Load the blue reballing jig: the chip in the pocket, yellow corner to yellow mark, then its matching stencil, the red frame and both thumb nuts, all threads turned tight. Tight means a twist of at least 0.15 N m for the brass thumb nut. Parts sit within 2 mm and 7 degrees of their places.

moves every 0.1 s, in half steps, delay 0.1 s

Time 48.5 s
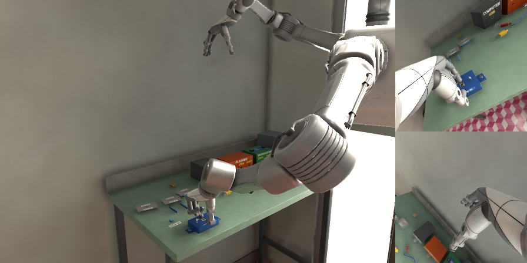C513 R524492565500600500419500558104t509490633i525612635m507613635r489613631e608465607 L505627463508599507561500420011t517469622i518430623m506453580r489457571e551540367

L504498499
hold
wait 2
L504498499
L505498496
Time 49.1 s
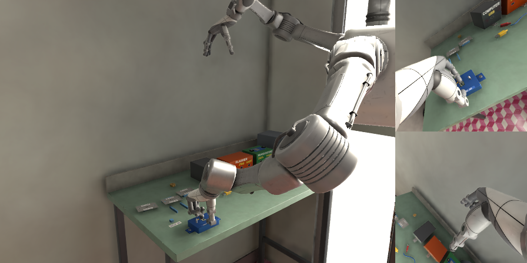C513 R525492565500600500419500558104t509490633i525612635m507613635r489613631e608465607 L505627463508599507561500420011t517469622i518430623m506453580r489457571e551540367

L505496496
L506494498
L507496496
L506500498
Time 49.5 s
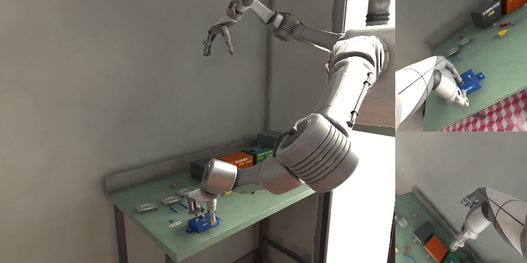C513 R525492565500600500419500558104t509490633i525612635m507613635r489613631e608465607 L506626462508599507561500420011t517469622i518430623m506453580r489457571e552539367

L504502499
L503502500
L503502500
hold
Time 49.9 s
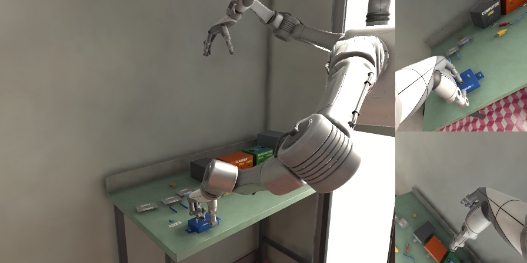C513 R525492565500600500419500558104t509490633i525612635m507613635r489613631e608465607 L506627462508599507560500420011t517469622i518430623m506453580r489457571e552540366

Lt500499500i499500501
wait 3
Lt500499500
hold
Li499499501
hold
L503500497t500501500i499497501
L503490497t499505500i498493501
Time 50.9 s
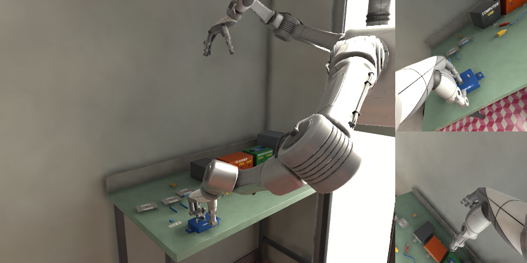C513 R525492565500600500419500558104t509490633i525612635m507613635r489613631e608465607 L506627462508599507560501420011t516469622i518430623m506453580r489457571e552540366

L503476500t499509500i498488501e484476500
L500452506t499509500i499489500e475456498
L493432511499502498500i499495499e469448500
L477436538i500500499e456466519
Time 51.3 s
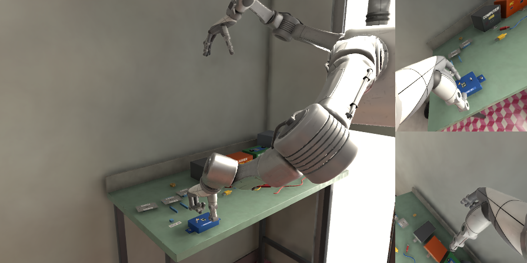C513 R524492565500600500419500558104t509490633i525612635m507613635r489613631e608465607 L506621462508599506560500420025t515477622i516418624m506453580r489457571e550535366

L457456567500504500500
L441478589500506500500
L435490594
L435494594501504502500
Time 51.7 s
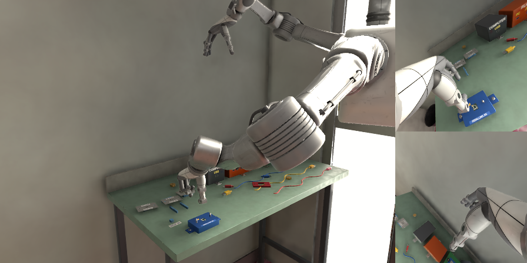C513 R525492565500600500419500558104t509490633i525612635m507613635r489613631e608465607 L496613476509599506558499418026t515479622i517419623m506453580r489457571e540533373

L438496594501504502500
L438502594501504502500
L440508593501504502500
L449522579501504502500
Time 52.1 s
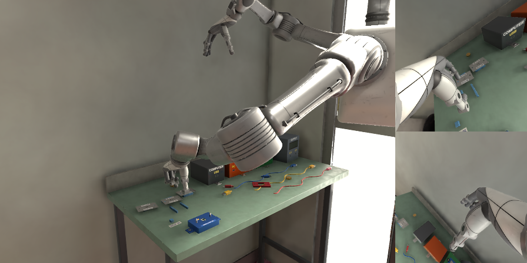C513 R525492565500600500419500558104t509490633i525612635m507613635r489613631e608465607 L482614496510599506556500417026t515479622i517419623m506453580r489457571e528539391

L459534560
L476536536501502502500
L490528519
L498516504
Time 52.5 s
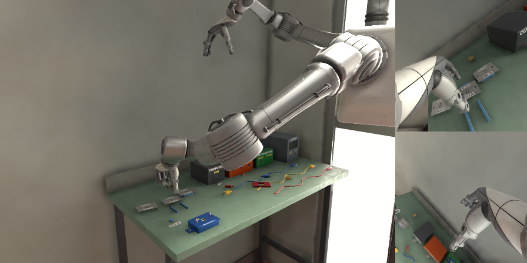C513 R524492566500600500419500558104t509490633i525612635m507613635r489613631e608465607 L474620507510599506553500415026t515479622i517419623m506453580r489457571e522545406

L503506500
hold
hold
hold
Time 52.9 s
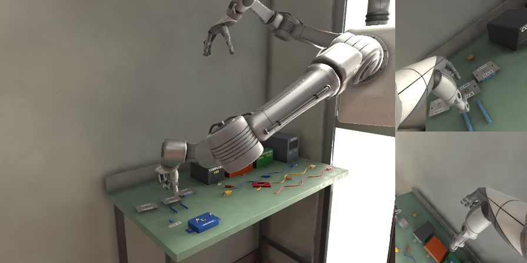C513 R525492565500600500419500558104t509490633i525612635m507613635r489613631e608465607 L474622507510599507554501416026t515479622i517419623m506453580r489457571e523547408

hold
hold
L501506502t500502500i500499500
L501516502
L501528504
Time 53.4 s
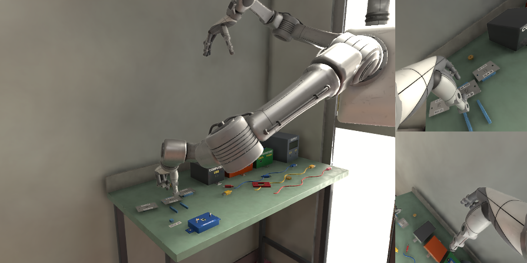C513 R525492565500600500419500558104t509490633i525612635m507613635r489613631e608465607 L474623507509599507554501416027t515479622i517419623m506453580r489457571e523547408

L501532504
L501528502
L503520500
L503510500
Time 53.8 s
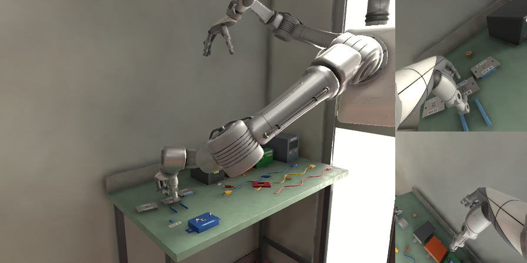C513 R524492565500600500419500558104t509490633i525612635m507613635r489613631e608465607 L474629508510599507554501416029t515481622i517418623m506453580r489457571e524550411

hold
hold
hold
L503498503t500496500i500503500
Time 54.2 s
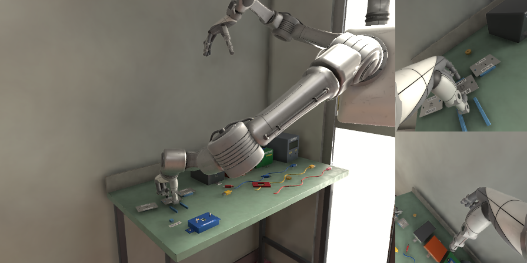C513 R525492565500600500419500558104t509490633i525612635m507613635r489613631e608465607 L474631508510599507554501416029t515481622i517418623m506453580r489457571e524551411

L501498504t501495500i501505500
L501496504
L500496503t501496500i501505500
Lt500496500i500505500
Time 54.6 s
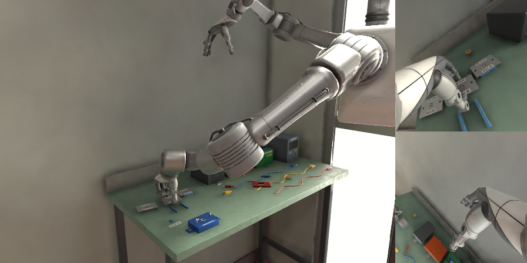C513 R524492565500600500419500558104t509490633i525612635m507613635r489613631e608465607 L473631509509599507554501416023t515477622i517423623m506453580r489457571e524551412

L503498503t501496500i499500500
Lt501496500
Lt501495500i500498500
Lt501495500
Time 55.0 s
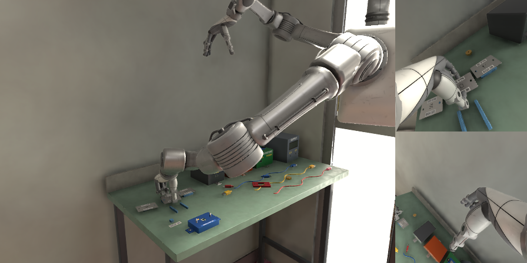C513 R524492565500600500419500558104t509490633i525612635m507613635r489613631e608465607 L473631509509599507554501416018t516473622i517424624m506453580r489457571e524551412

Lt501495500
L503494500t501495500
L503490500t501495500
L503486500t501495500
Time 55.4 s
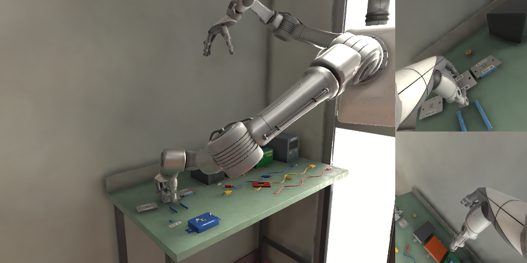C513 R525492565500600500419500558104t509490633i525612635m507613635r489613631e608465607 L473630509509599507554501416013t517467622i517423624m506453580r489457571e524551412

L503482500t501495500
L502478499t501495500
L503476500t501495500
L503478500t501495500
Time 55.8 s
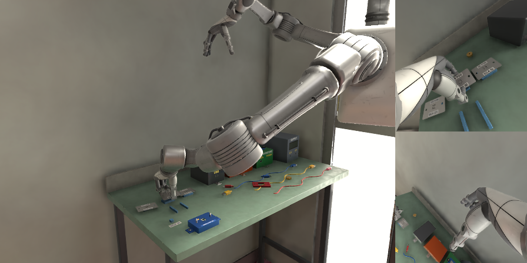C513 R524492565500600500419500558104t509490633i525612635m507613635r489613631e608465607 L473627509509599507554501416007t518461622i517423624m506453580r489457571e523550411

L503482500t501495500
Lt500498499i500502499
Lt500496498i500506499m501500498r500500498
Li501506499m501500496r500500497
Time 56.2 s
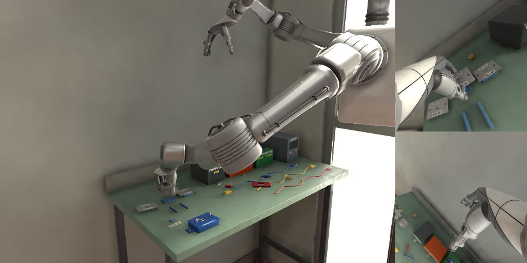C513 R525492565500600500419500558104t509490633i525612635m507613635r489613631e608465607 L473624509509599507554501416003t518457623i517423624m506453580r489457571e523548410

Lt501495498i501505499r500500497
Li501504499m500500497r500500497
L500502497m500500497r500500497
L498506494500498500500m500500497r500500497
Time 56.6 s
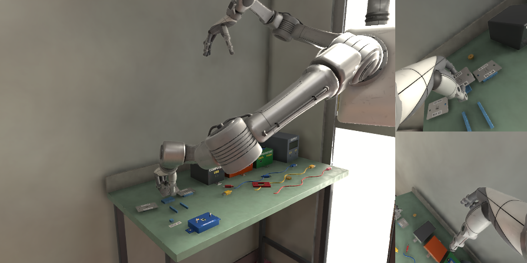C513 R524492565500600500419500558104t509490633i525612635m507613635r489613631e608465607 L473624509509599507554501416001t518457623i518426623m507453576r489457568e523548410

L495510491500496500500m500500497r500500497
L494512490500496500500t501494498m500500497r500499497
L496512493
L499512496m500499498
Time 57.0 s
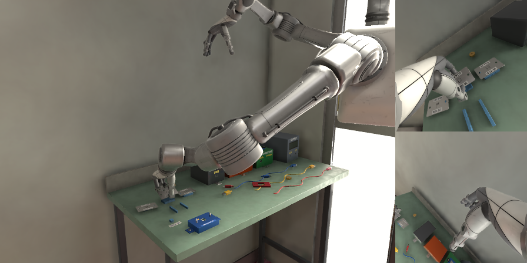C513 R525492565500600500419500558104t509490633i525612635m507613635r489613631e608465607 L471627507510599507555500417001t518457623i518427623m507453572r489456564e523549410

L500510497m500499498r500499499
L502508499
L503504500
hold
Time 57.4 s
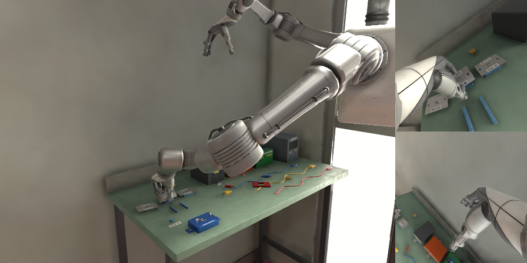C513 R524492565500600500419500558104t509490633i525612635m507613635r489613631e608465607 L471629507510599507555501417000t519456622i518427623m507452569r489455562e523550411

hold
L506498498
L507498496
hold
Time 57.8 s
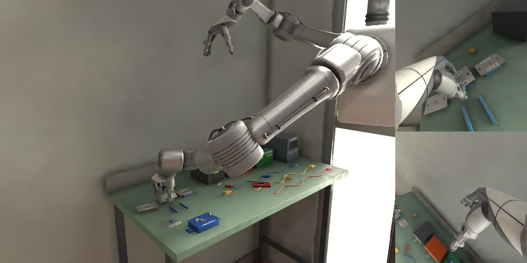C513 R525492565500600500419500558104t509490633i525612635m507613635r489613631e608465607 L471630506510599507555501417000t519455622i518427623m507452569r489455562e524550411

L504498499
L504498499
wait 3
Lt500498499i500502500
Lt500501500i500501500
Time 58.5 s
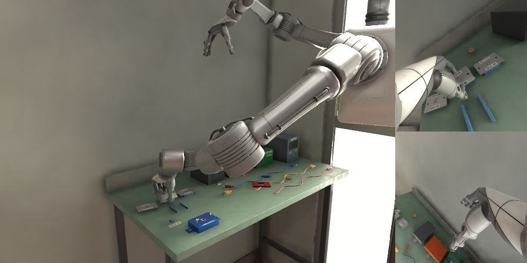C513 R525492565500600500419500558104t509490633i525612635m507613635r489613631e608465607 L471630506510599507555501417000t519455622i518427623m507452569r489455562e524550410

Li500499500
Lt500501500
Lt500501500i500499500
Lt500502500i500499500
